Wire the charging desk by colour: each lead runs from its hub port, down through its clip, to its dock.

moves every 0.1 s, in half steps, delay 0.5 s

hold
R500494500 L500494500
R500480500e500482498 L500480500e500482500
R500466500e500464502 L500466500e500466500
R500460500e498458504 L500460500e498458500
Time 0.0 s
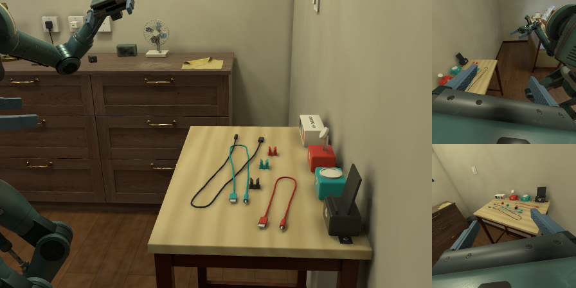C522 R418557436583515554555500416110e325605424 L427534571512530405405531498110e371574632

R500468500e496464504 L500468500e496466500
R500482500e498478504 L500482500e498480500
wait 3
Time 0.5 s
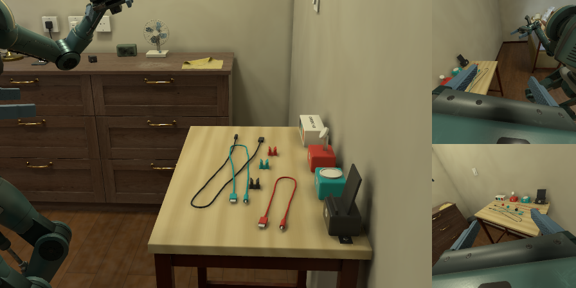C522 R418550436583515554555500416110e326598423 L427528571512530405405531498110e371567632

hold
R502502500498500502460 L500502502500498502460
R516524498493504513460 L501520508503486508460
R530546499489508525460 L500538514506474513460
R534556502485510530460 L500546520508470515460
R535560504483510532460 L500548520508470517460
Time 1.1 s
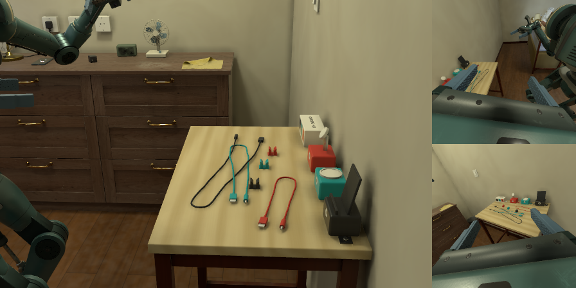C522 R418548436583515554555500416110e325596424 L427526571511530405405531498110e371565632

R533562508484510534460 L500548520508470517460
R530562513486510534460 L500546520508468515460
R524560517485510532467 L500546522508468515466
R519558522484510534500 L498548522508470517500
R516556520484510534500 L498548522508470517500
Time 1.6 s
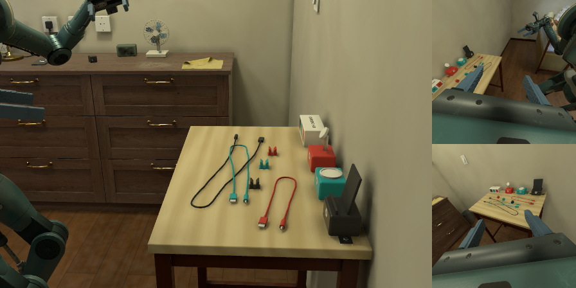C522 R425558436581535547550502413076e327590414 L427534575526536410404522481077e358566636

R518556518483510532500 L500548522508470517500
R518558516483510532500 L498548522508468517500
R518554514485510532500 L498548522508470517500
R513540511489508523500 L496546521508470517500
R509526505494504515500 L496548523508470517500
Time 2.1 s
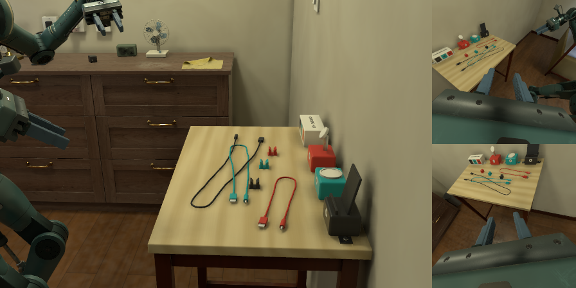C522 R432575440569565532540503409031e338581400 L426547581544547424411510455032e343566640

R504516504497502510500 L496548523508468515500
R502510502497502506500 L496548523508468515500
R502506502e508492495 L495548523508470517500
L494546523508470517500
L495548525508468517500
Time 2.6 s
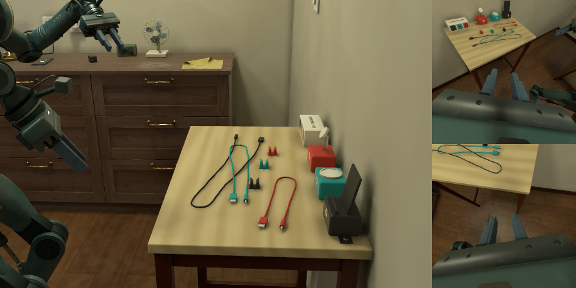C522 R437588444551584517531500405030e355572392 L426560587555561443428501431030e334565640

L494548523508470517500
L493548523508470517500
L493546523508470517500
L493544523506470515500
L494538519506474513500
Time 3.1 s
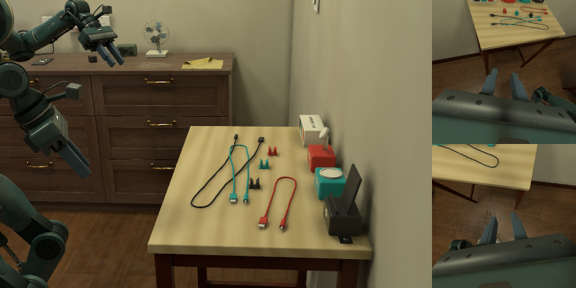C522 R438590444548587515530500405030e357570392 L425573593559573465452497412030e330564641

L495526513505482509500
L497512506503492506500
L498508504500496504500
L498508504500496504500
L498508502502494502500
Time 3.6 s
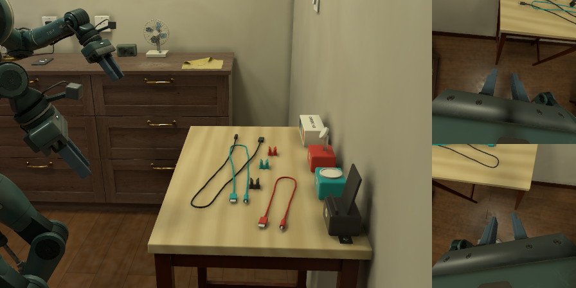C522 R438590444548587515530500405030e357570392 L423585599555583485477498403030e330562642

L498506502502494502500
L500504502
hold
hold
hold
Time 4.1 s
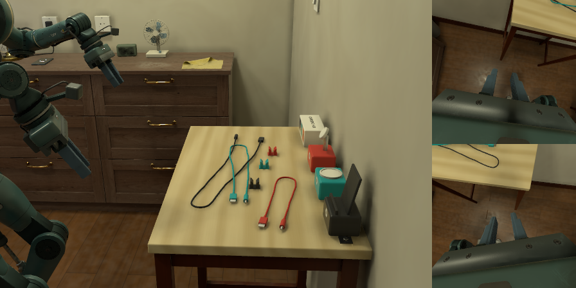C522 R438590444548586515530500405030e357571392 L422590602550586493487499401030e332561642

B502500499
B509500498
B520500496
L502502500 B531500494
B539500491
B547500489
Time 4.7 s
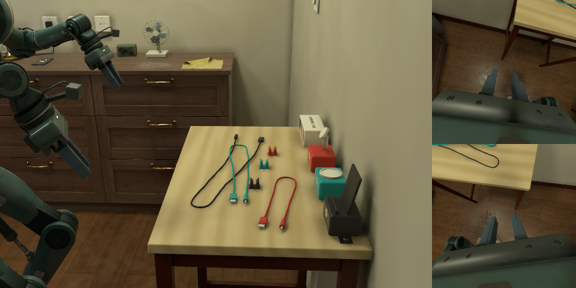C522 R438590444548586515530500405030e357571392 L422590602550587495489500401030e332562642

B554499488
B560499487
B563499486
B565499486
B566499486
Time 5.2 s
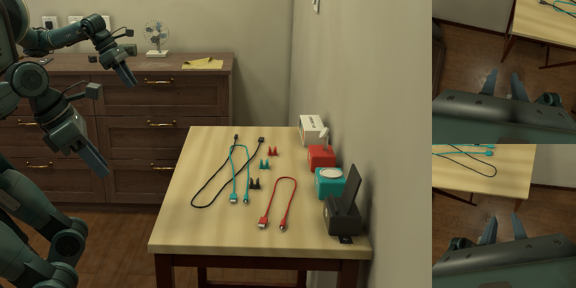C522 R449590443548586514528500404030e367571393 L436590601550586494487500401030e347562643

B565500486
B563500486
B558499487
B552499488
B546500490
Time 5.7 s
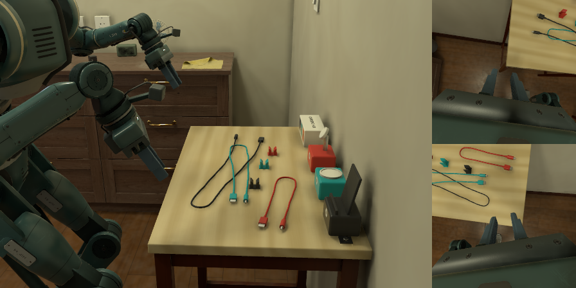C522 R481590439549586511523500403030e400571393 L478590598549586491482500402030e396562644

B538500492
R498498500 B529500494
B519500496
B509500498
hold
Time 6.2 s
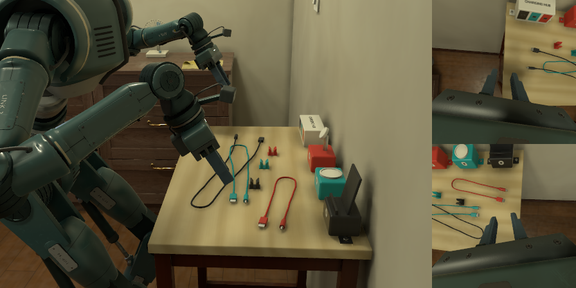C522 R510590434549587509518500402030e425571393 L514590593549587488477500403030e433562644

hold
B500500500 E504502
E520511
E540522
E550527
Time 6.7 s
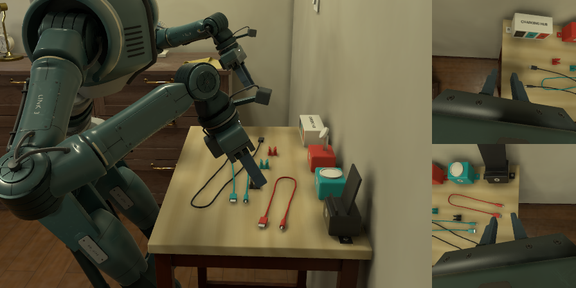C522 R521590432549587508516500401030e433570392 L527590591548587488475500403030e444562643

E540522
hold
hold
hold
hold
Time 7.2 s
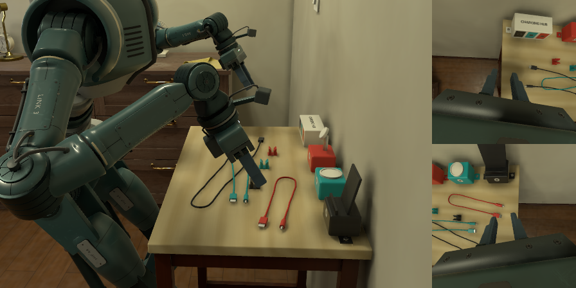C522 R520590432550586508516500401030e433570392 L527590591549587488475500403030e444562643

hold
hold
R502500534500504500500 L504506492500486500500
R501498570500506498500 L505510482500472502500
R502498590500508498500 L507512478500466502500
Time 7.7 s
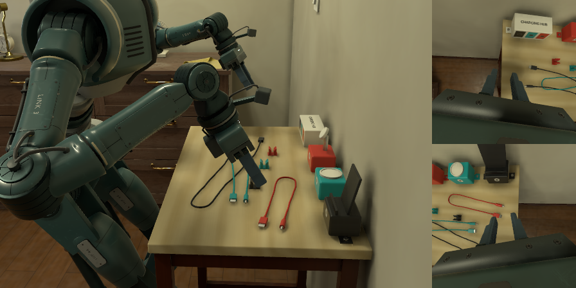C522 R520590432550586508516500401030e433570392 L527590591549587488475500403030e444562643

R502500600500510498500 L507512476500464500500
R505498610502510498500e601540558 L507512476500464500500
R503496612502510498500e606516553 L505510478500464500500
R493498608500510498500e605502555 L505510478500464500500e544532462
R482500601500508498500e595496560 L505512476500464500500e547520466
R481500579500506500500e572494549 L505512476500464500500e549514468
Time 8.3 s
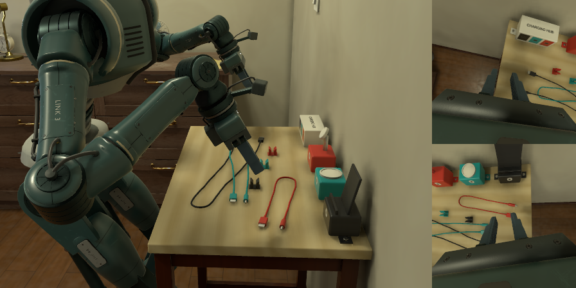C522 R521590450551586504510499400030e448578399 L528593586550587500499500400030e453569638

R486500551500504500500e548490534 L505512476498466502500e547512466
R489502529e527490515 L505512476498466502500e545510466
R491502514502500500500e514492505 L503512476500464500500e549504468
R494500506e506496502 L503512474500464500500e559474483
L503512474498466502500e570440499
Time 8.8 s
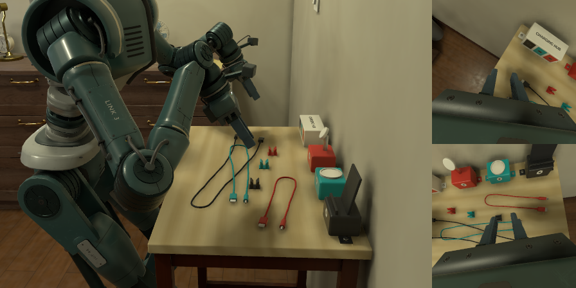C522 R519590477553585500501500400030e471580412 L530596580548587515531500405030e463577629

L503512478498466502500e572426499
L501512478500464502500e567434487
L501514476500462500500e561446475
L503516472498464500500e553458470
L503518472498464502500e546470462
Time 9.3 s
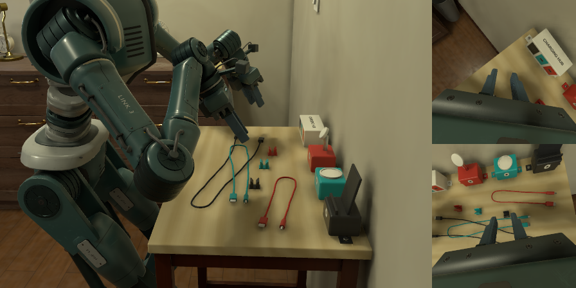C522 R517590482553585500499500400030e479578417 L531599573539587531563500422030e481573621

L503520470500464502500e542478456
L502524466500464500500e536490452
L504528462500464500500e530500451
L504528466498472500500e522502455
L503526472498480500500e516498465
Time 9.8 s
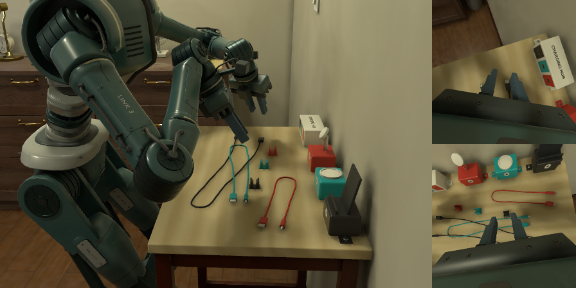C522 R517590482553585500500500400030e478578417 L532603566525587542586500449030e497559614

L501516484498488500500e509496484
R500502500
L500500500
hold
L500502500
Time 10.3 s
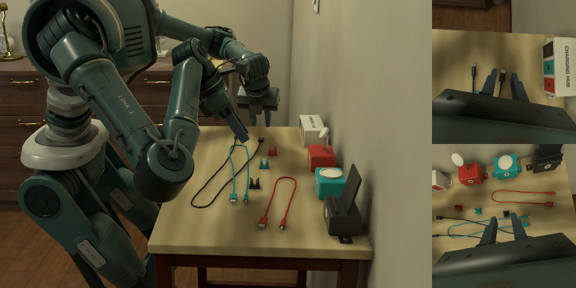C522 R517590482553585500500500400030e478578417 L533610557512587548597500475030e505558602

L500516500e504494496
L500530502e504490500
L500534502e500500500
L500536502e498510496
L500530500
L500520500
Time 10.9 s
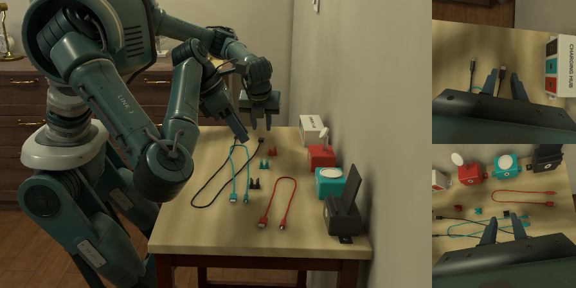C522 R517590482553585500500500400030e478578417 L533613556511587548597500477030e506557601

L498512498
hold
hold
L498504500500500500470
L498502500
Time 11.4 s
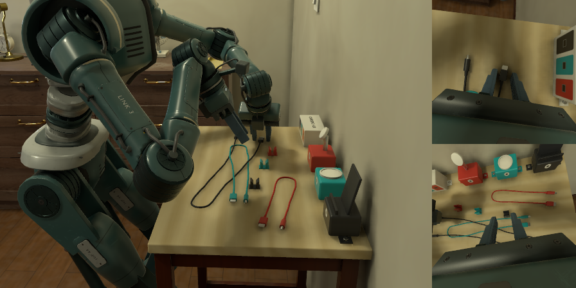C522 R517590482553585500500500400030e478578417 L533620556511587548597500477030e505558601

hold
L502500500
hold
hold
hold
hold
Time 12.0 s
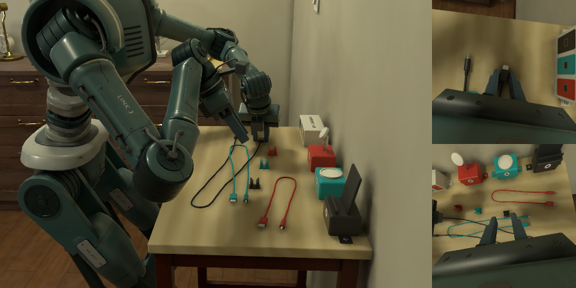C522 R517590482553585500500500400030e478578417 L533620556511587548597500477016e505558600

L494478510500510500500
L489454523500520500500
L482448539498528500500
L476452551500534502500
L473462557502536502500
L473470559500536500500
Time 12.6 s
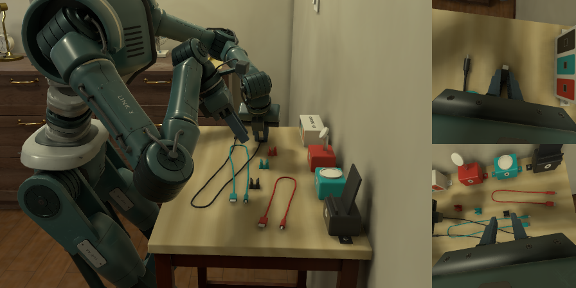C522 R517590482553585500500500400030e478578417 L533620556511587548597500477015e505558601

L476476557500536500500
L480480553500536500500
L488486545500536500500
L498490534500536500500
L509494524502536500500
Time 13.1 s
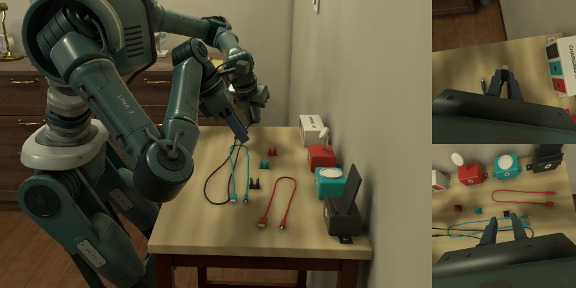C522 R517590482553585500500500400030e478578417 L527607569525587542585500448015e497548621

L519500515500534500500
L528504505500534500500e475484521
L536508496500536498500e486486511
L544514488500538500500
L551518484500536500500
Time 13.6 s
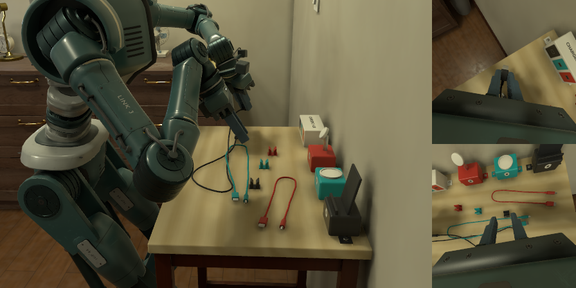C522 R517590482553585500500500400030e478578417 L524603581538587530562500422015e482541636

L555520480500536498500
L555520478500536498500
L559524473498536500500
L559526471498534500500
L551524474500528500500
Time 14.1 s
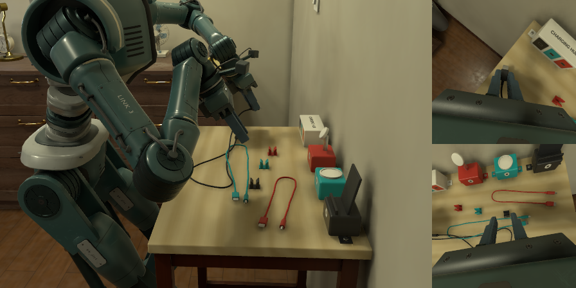C522 R517590482553585500500500400030e478578417 L533605581546587516532501405015e479539638

L537518478500520500500
L520510489500510498500
hold
L500500500500500500500
hold
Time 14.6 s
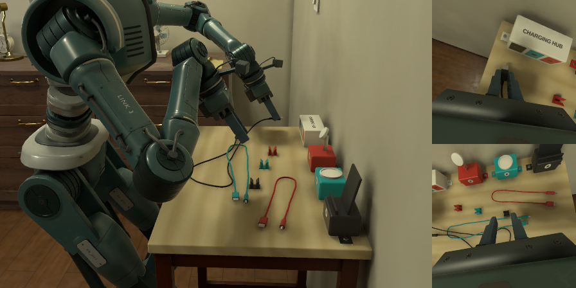C522 R517590482553585500500500400030e478578417 L549612574548587500500500400015e485541634

hold
L514500501e510492494
L528502501
L528502499
L522500499
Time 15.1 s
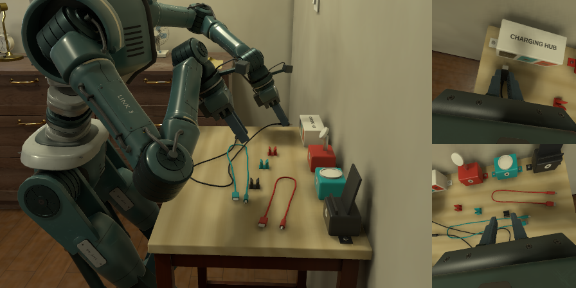C522 R517590482553585500500500400030e478578417 L553614572549587496493500400015e486542633

L520498499500500498500
L522500497
L526500499500500496500
L528500499
L524500499
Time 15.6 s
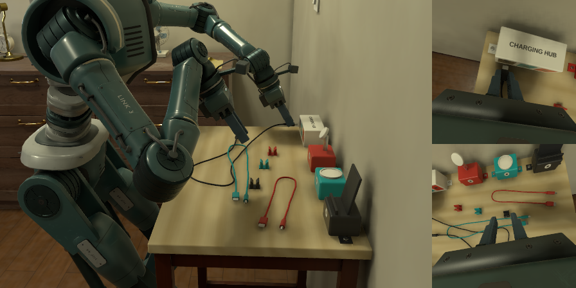C522 R517590482553585500500500400030e478578417 L558614572548587497493500400015e489541630

L522498499
hold
hold
L508500500500500496500
L498500500500500498500
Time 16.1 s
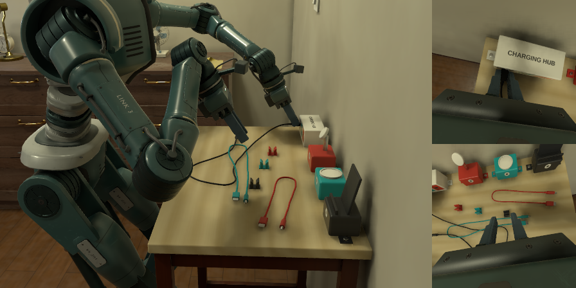C522 R517590482553585500500500400030e478578417 L561614572548588497493500400015e491542629

L496500500
L496500500
hold
hold
R505504488500516502497e508492498 L496500500500500500515
R509508478500530502500e514484495
